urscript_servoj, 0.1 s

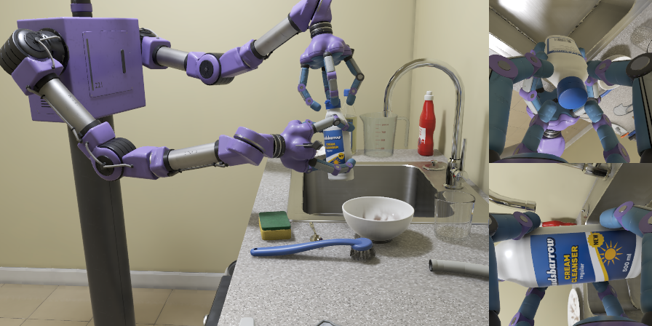R joints 35 -7 68 -132 62 -51, 837 12 144, 62 78 -13, -50 25 -83, 104, tips 0 -63 178, 64 -3 178, -3 60 178, -56 4 178. L joints 73 -13 47 54 -128 -99, 818 33 257, 25 -27 -93, 92 36 15, 66, tips 0 43 179, 43 0 179, 0 -43 179, -43 0 179. Camera 1146 -1214 444, -42 87 -26, 91 42 -4
servoj([0.6042, -0.1141, 1.1936, -2.3092, 1.0814, -0.8890]) # right
rq_move(120) # right
set_thumb([0.000, -0.063, 0.178]) # right
set_index([0.064, -0.003, 0.178]) # right
set_middle([-0.003, 0.060, 0.178]) # right
set_ring([-0.056, 0.004, 0.178]) # right
servoj([1.2758, -0.2325, 0.8197, 0.9465, -2.2388, -1.7272]) # left
rq_move(169) # left
set_thumb([0.000, 0.043, 0.179]) # left
set_index([0.043, 0.000, 0.179]) # left
set_middle([0.000, -0.043, 0.179]) # left
set_ring([-0.043, 0.000, 0.179]) # left

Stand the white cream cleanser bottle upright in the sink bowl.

servoj([0.6045, -0.1138, 1.1960, -2.3102, 1.0836, -0.8877]) # right
rq_move(140) # right
set_thumb([0.000, -0.046, 0.174]) # right
set_index([0.038, 0.016, 0.170]) # right
set_middle([0.015, 0.033, 0.170]) # right
set_ring([-0.033, -0.016, 0.170]) # right
servoj([1.2490, -0.2366, 0.8387, 0.9170, -2.2081, -1.7500]) # left
rq_move(179) # left
set_thumb([0.000, 0.039, 0.179]) # left
set_index([0.039, 0.000, 0.179]) # left
set_middle([0.000, -0.038, 0.179]) # left
set_ring([-0.038, 0.000, 0.179]) # left
